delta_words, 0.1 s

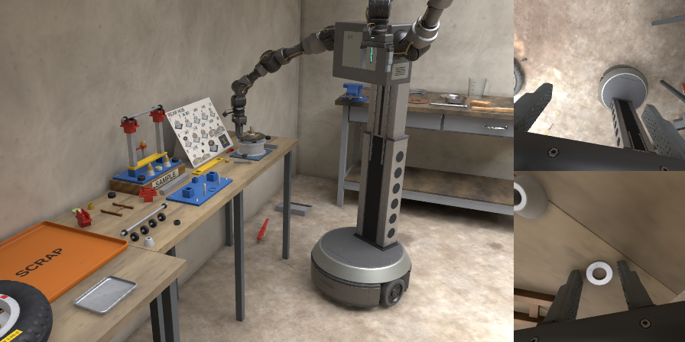R -108 773 2680, 0 100 0, -43 0 90, 44. L 443 245 1767, 0 100 0, -58 0 82, 110. Base. Camera 785, 0 35 94, 100 0 0

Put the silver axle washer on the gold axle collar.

R right 0 close 40 L right 0 B500500500
